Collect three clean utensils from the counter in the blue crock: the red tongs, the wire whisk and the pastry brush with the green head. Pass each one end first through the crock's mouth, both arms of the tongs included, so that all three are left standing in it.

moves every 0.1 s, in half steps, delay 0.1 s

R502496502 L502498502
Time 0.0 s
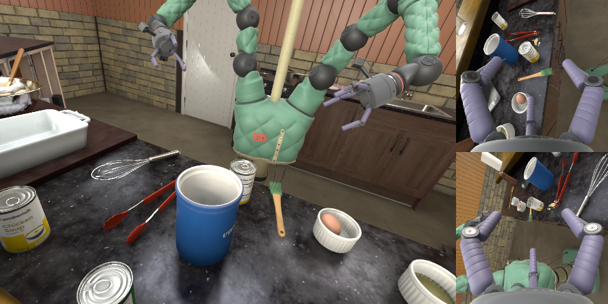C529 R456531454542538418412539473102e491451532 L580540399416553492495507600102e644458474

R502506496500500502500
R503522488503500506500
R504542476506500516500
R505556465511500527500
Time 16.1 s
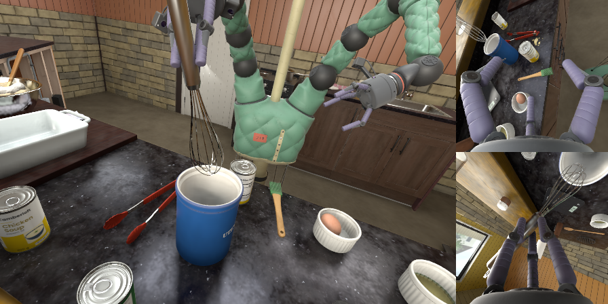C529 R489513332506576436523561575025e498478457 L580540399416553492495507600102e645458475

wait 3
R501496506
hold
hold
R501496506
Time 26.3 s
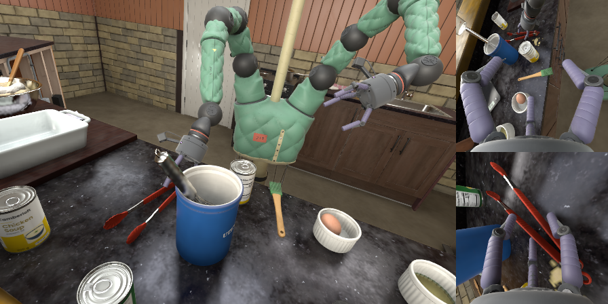C529 R474603376467571437439535571059e492497475 L580540399416553492495507600102e644458475

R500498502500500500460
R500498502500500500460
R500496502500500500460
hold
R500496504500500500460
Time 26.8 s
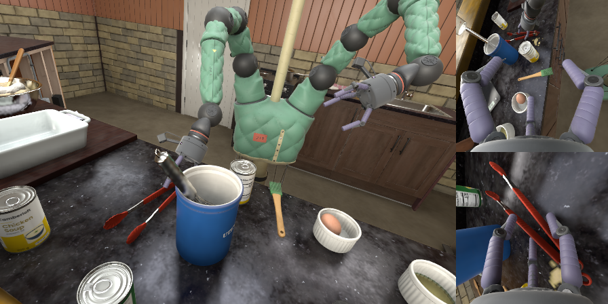C529 R474603376467571437439535571044e492497475 L580540399416553492495507600102e644458475

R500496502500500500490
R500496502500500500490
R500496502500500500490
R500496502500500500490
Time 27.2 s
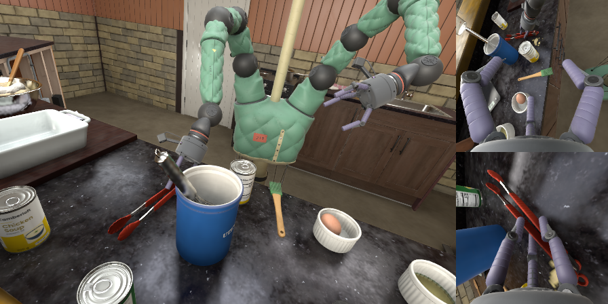C529 R474603376467571437439535571032e492497475 L580540399416553492495507600102e644458475

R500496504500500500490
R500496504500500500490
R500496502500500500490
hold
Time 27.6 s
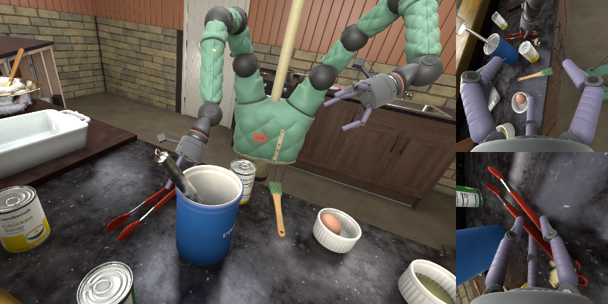C529 R474603376467571438439535572033e492497475 L580540399416553492495507600102e644458475

R500496502498500500490
R500496502498500500490
R500496504500500500490
R500498504500500500490
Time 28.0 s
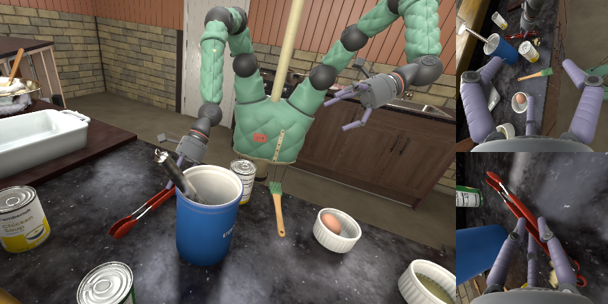C529 R474603376467570437439535571022e492497475 L580540399416553492495507600102e644458475

R500498504500500500490
R502498502500500500490
R500496502500500500490
hold
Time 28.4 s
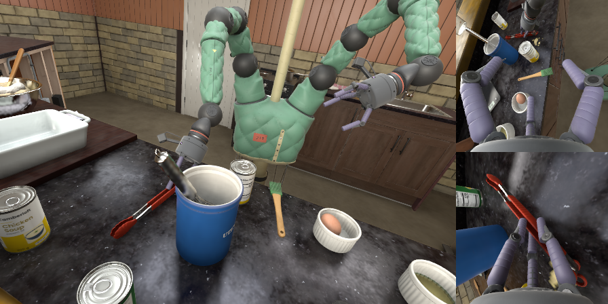C529 R474603376467571437439535571021e492497475 L580540399416553492495507600102e644458475

hold
R500484502
R502468498500500498500
R505450491495508492500
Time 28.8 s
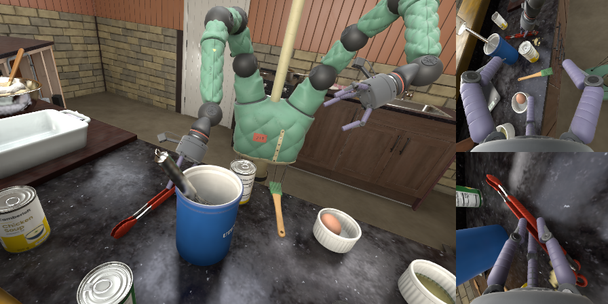C529 R474602376467571437440535572021e492496475 L580540399416553492495507600102e644458475

R507438485493516487500
R508436481488526481500
R506436479486532477500
R508444481483534474500
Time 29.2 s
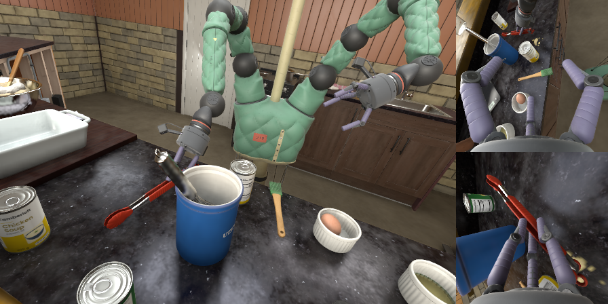C529 R475592373466571438453544576021e493490476 L580540399416553492495507600102e644458475

R508446479483534474500
R508446479483534474500
R508444477483534474500
R510444479483534472500
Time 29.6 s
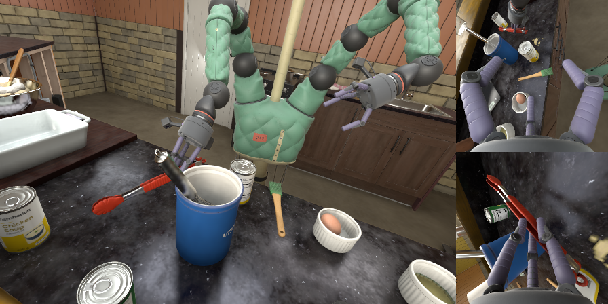C529 R476583369465570438477557579021e495486476 L580540399416553492495507600102e644458475

R510442477483536472500
R510442477483536472500
R510440475483536474500
R512440475483534474500
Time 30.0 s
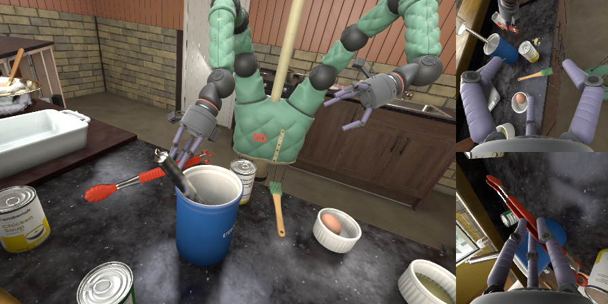C529 R478576365464571439501566576021e496484475 L580540399416553492495507600102e644458475

R511438473483534474500
R512440475483534472500
R511438473483534472500
R512438475483534472500
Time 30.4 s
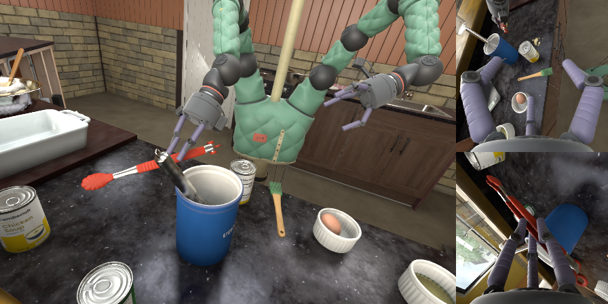C529 R480565359463571440530570565021e498481474 L580540399416553492495507600102e644458475

R514436475483534472500
R512436475483536474500
R512438477483536474500
R512438477483536474500
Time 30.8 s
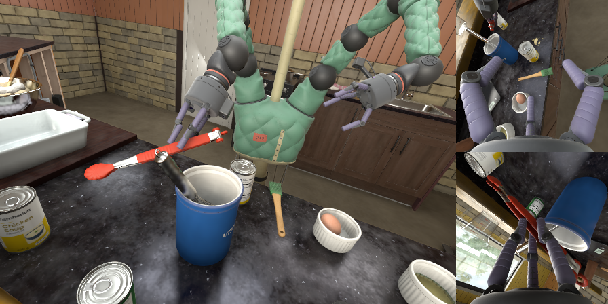C529 R482555355462572441554569549021e501479472 L580540399416553492495507600102e644458475

R514438477483534472500
R514438477485534471500
R514438477485534471500
R512438479483534472500
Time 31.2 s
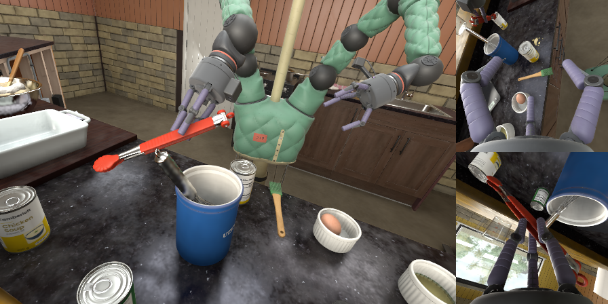C529 R484546351462573443571562532021e502478471 L580540399416553492495507600102e644458475

R512442481483534472500
R512442481483534474500
R510444483485536473500
R510444483485536471500
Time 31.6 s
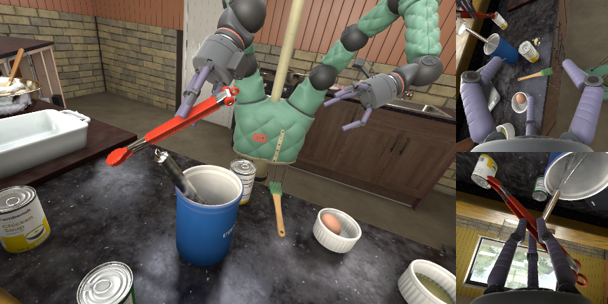C529 R486535346463574444586550508021e505477468 L580540399416553492495507600102e644458475

R510446483483534472500
R511448485483534472500
R511450487483534472500
R511452489485536471500
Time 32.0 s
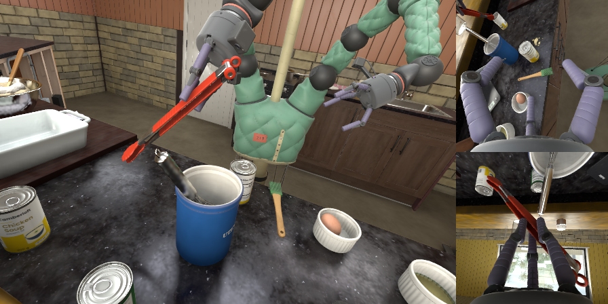C529 R488527343464575445593534485021e507478465 L580540399416553492495507600102e644458475

R509456489485536473500
R509458489485534473500
R509460491483534472500
R507462493483534472500
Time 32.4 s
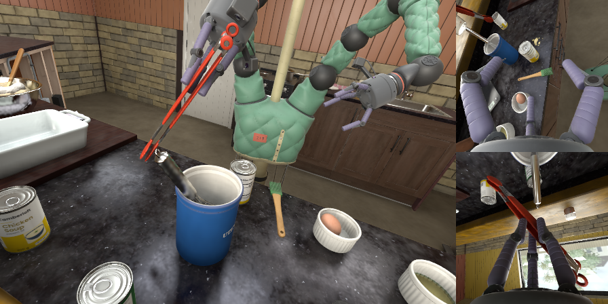C529 R490520341465576446592516464021e509479462 L580540399416553492495507600102e644458475

R508466495485536471500
R506470495485536471500
R508474495485536471500
R506476495485536473500
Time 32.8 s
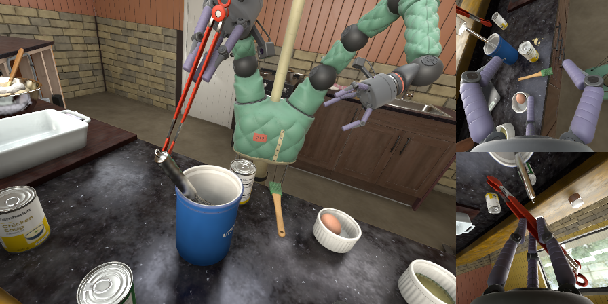C529 R491515339467577446583496444021e510480459 L580540399416553492495507600102e644458475

R506480497485534473500
R504484500485534471500
R504490502485534473500
R502496502488528479500
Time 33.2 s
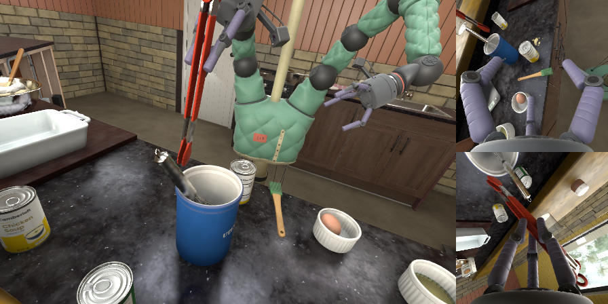C529 R492513338469578446570481431021e511481458 L580540399416553492495507600102e644458475

R502502502492520485500
hold
R498500504
hold
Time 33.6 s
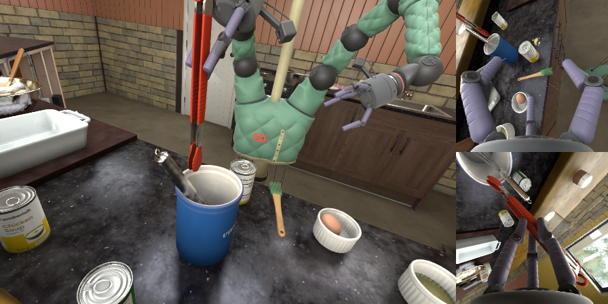C529 R493514338469579446560472425021e512482457 L580540399416553492495507600102e644458475

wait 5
R499496506
hold
hold
hold
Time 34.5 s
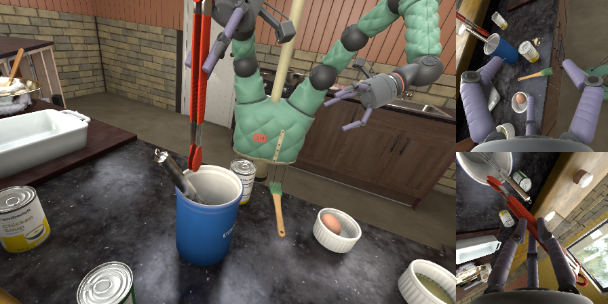C529 R492514338469578446560472425021e511482458 L580540399416553492495507600102e644458475

R498516504
R498538504500500498500
R497566506
R497586506
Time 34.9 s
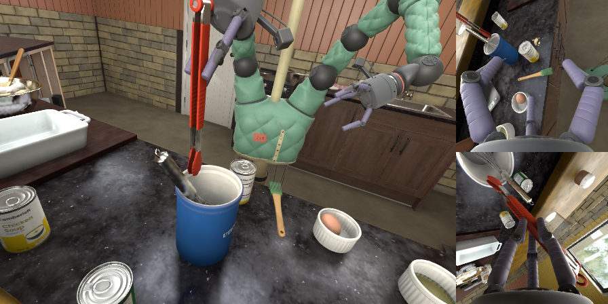C529 R492520338470579446560472425021e511483458 L580540399416553493495507600102e644458475

R495604507502500500500e492534501
R497614506e494540497
R497614506502500500500e495544490
R497610506
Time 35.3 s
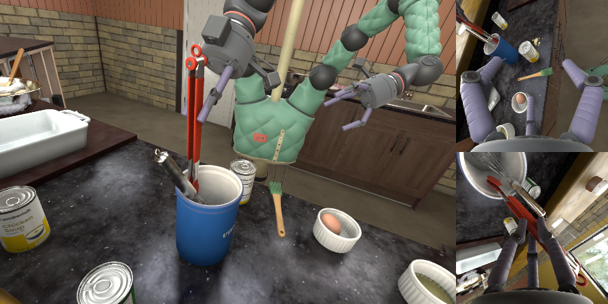C529 R492538339470579447560472425021e509488459 L580540399416553493495507600102e644458475

R497598506
R497584508
R497562506
R499544506502500500540
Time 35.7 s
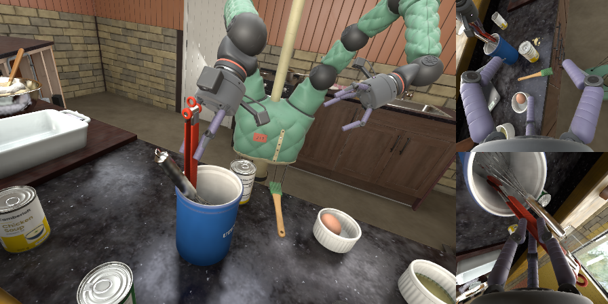C529 R491554339470579447560472425021e508493459 L580540399416553492495507600102e645458475

R498522504
R500510504
hold
hold
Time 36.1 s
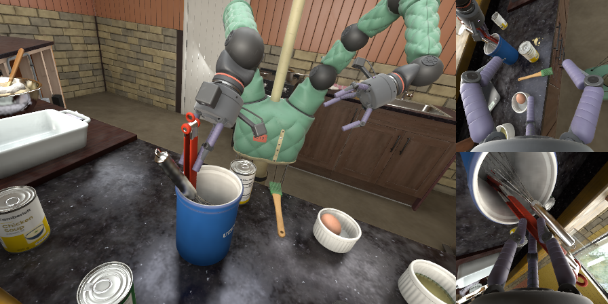C529 R491558339470580448559473424032e508494458 L580540399416553492495507600102e644457475

hold
hold
hold
hold
hold
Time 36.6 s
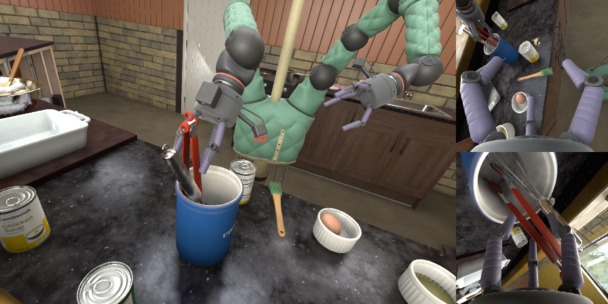C529 R491558339470580448559473424061e508494458 L580540399416553492495507600102e645458475

R503484514
R508472523
R518452538
R525442550498498498500
R524452558497498492500
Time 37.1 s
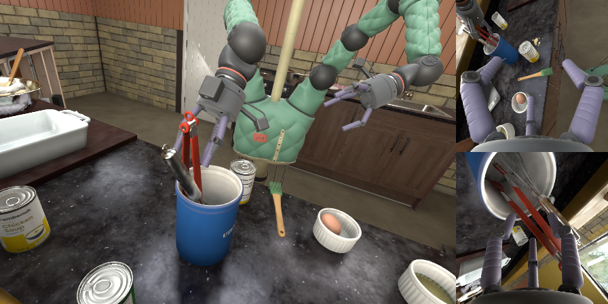C529 R493553343470580448560473424061e508489463 L580540399416553493495507600102e645457475

R518474563496496482500
R515498569495494472500
R514512577494492462500
R517524587494490458500
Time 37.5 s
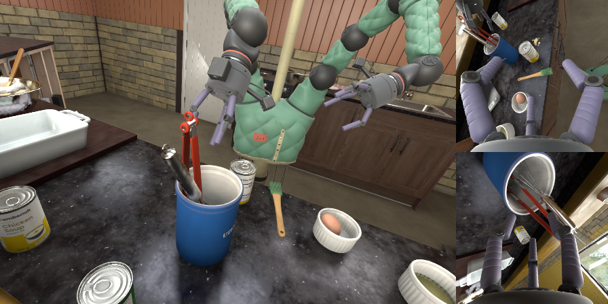C529 R497549353480581445558465427061e504481475 L580540399416553493495507600102e644458475

R521530594494490456500
R526536596496492458500
R527538596496494460500
R531540591498496464500
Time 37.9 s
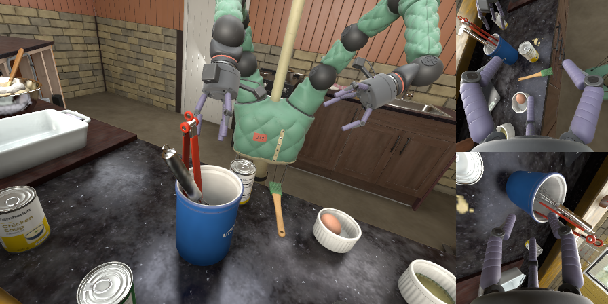C529 R500555368503581442551449431061e498475488 L580540399416553493495507600102e644458475

R535542587499498466500
R540542584499500470500
R548544582499502472500e501506546
R560550581501506472500
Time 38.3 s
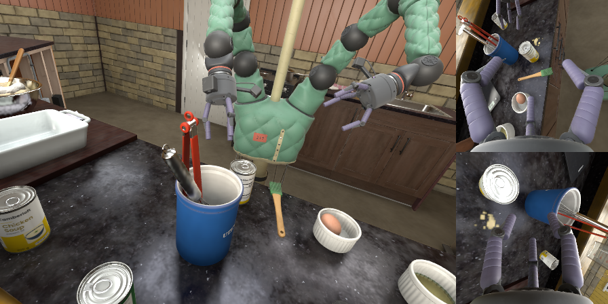C529 R507562383519578441541439433061e496473498 L580540399416553493495507600102e644458474

R570556578501510472500
R581560570502516476500
R592562559500520480500
R600560540501524486500
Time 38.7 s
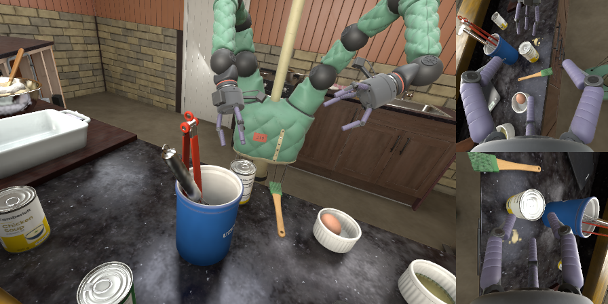C529 R519572395526575439527434430061e500476505 L580540399416553493495507600102e644458474

R603558524499528490500
R599552506500532496500
R592546493498534498500
R585542482496536502500
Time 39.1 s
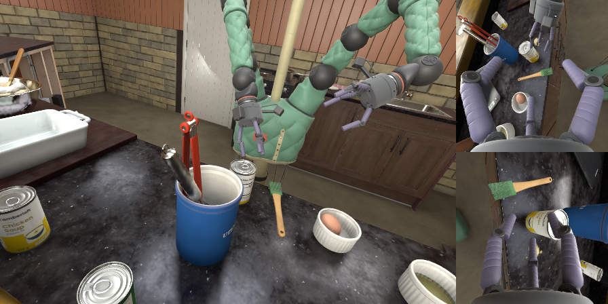C529 R536582399520574435511433427061e505476495 L580540399416553492495507600102e644458474

R578542474495538507500
R570542471493538511500
R561544468493536511500
R543542472495528509500
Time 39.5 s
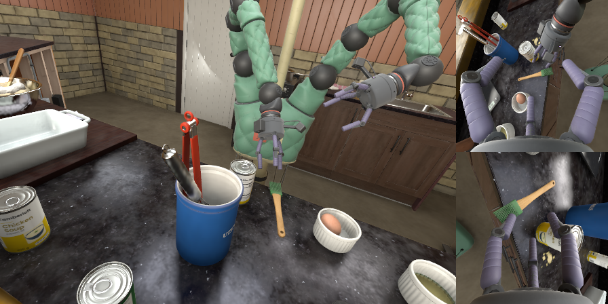C529 R549590394502572431498431428061e517480481 L580540399416553492495507600102e644458474

R526538477496518504500
R511524487
hold
hold
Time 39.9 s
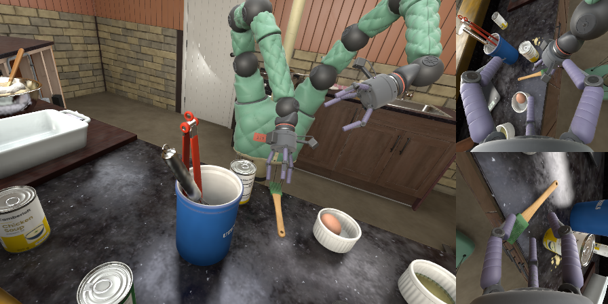C529 R554596390492571430492430429061e523485475 L580541399416553492495507600102e644458475

hold
hold
hold
R498498502
hold
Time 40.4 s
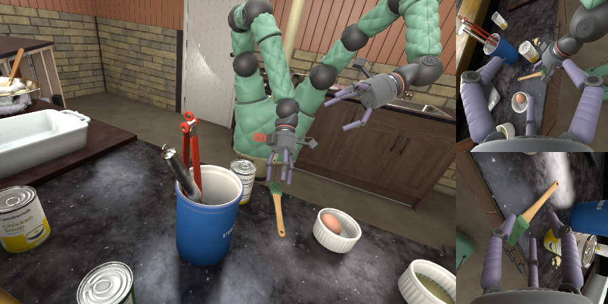C529 R554597389492571430492429430061e523485475 L580540399416553492495507600102e644458474

R496498502
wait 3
R498510498
R497522494
R497530494
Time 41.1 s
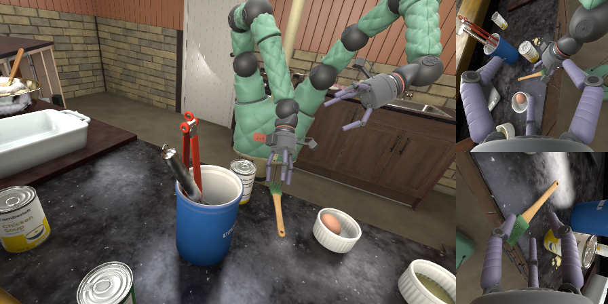C529 R554597389493571430492429430061e523486475 L580540399416553492495507600102e644458474

R497528492
R498522496
R498516498500500500460
R498510500500500500460
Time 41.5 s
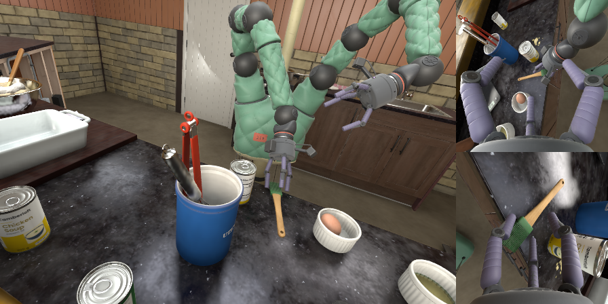C529 R553603387492571430492429430061e524490472 L580541399416553492495507600102e644458475

R498506502500500500460
hold
hold
R498498502498500500460
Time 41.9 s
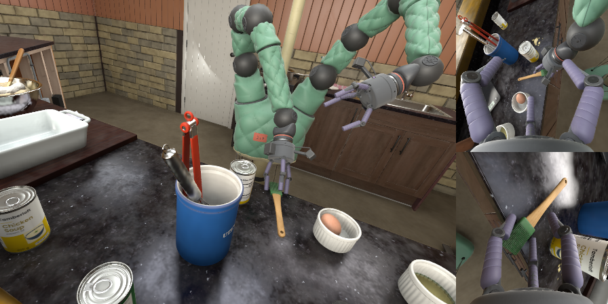C529 R553604387492571430492430429049e524491471 L580540399416553492495507600102e644458475

R498498502498500500460
R498498502500500500460
R498498502500500500460
hold
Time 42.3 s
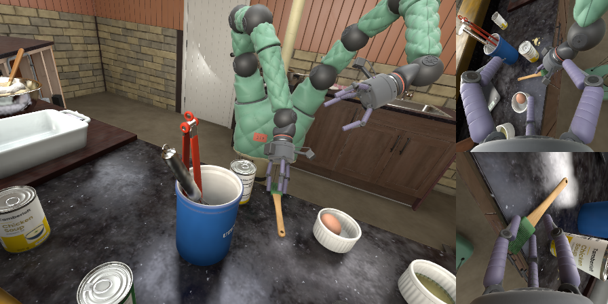C529 R553604387492571430492429430045e524491471 L580540399416553492495507600102e644458474

hold
hold
hold
hold
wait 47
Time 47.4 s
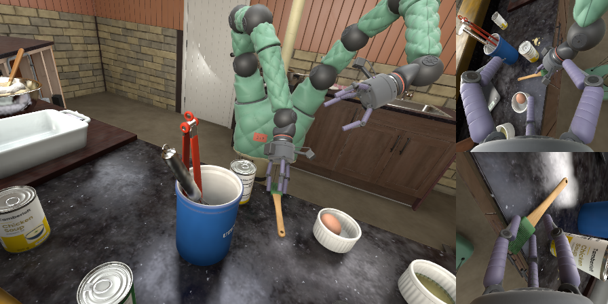C529 R553604387492571430492429430045e524491471 L580540399416553492495507600102e644458474

hold
R498482502
R498464502
R496440502499506494500
R493430507499514486500
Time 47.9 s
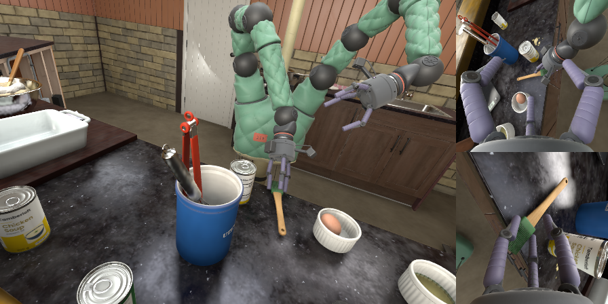C529 R553600387492571430491429430045e524488473 L580540399416553493495507600102e644458474

R491428507496522476500
R489432507495526468500
R491440507495530466500e484478542
R490444505494530464500e482478540
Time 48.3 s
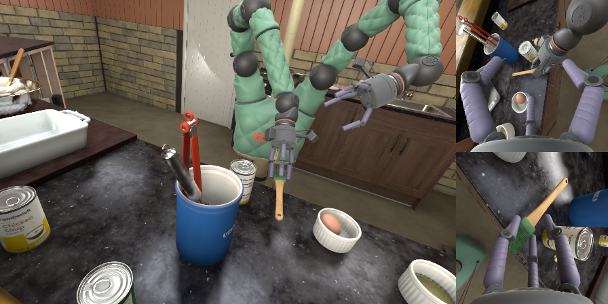C529 R552589388494570429470431434045e521481480 L580540399416553493495507600102e644458474

R488446505494532464500
R488444505494532464500
R486444503494532464500
R486444503494532464500
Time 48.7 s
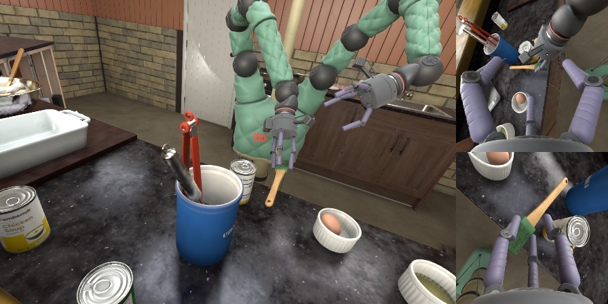C529 R550580389495569428445438444045e518477486 L580540399416553493495507600102e644458475

R484444502494532464500
R484442500494530464500
R482442500494530464500
R480442498494532464500
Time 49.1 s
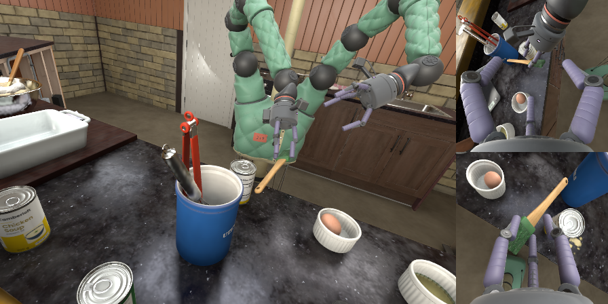C529 R548571388496568427424450458045e515474492 L580540399416553493495507600102e644458474

R480442498494532464500
R480442496494532464500
R477442494494532464500
R475442492494532464500
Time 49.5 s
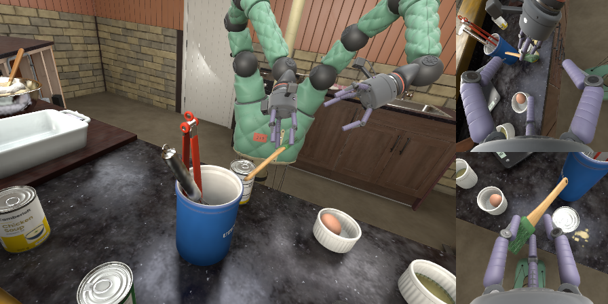C529 R544561387496566425409467476045e512471497 L580540399416553493495507600102e644458474

R473442491494532464500
R473442491496530464500
R473442489496530464500
R471442487496532464500
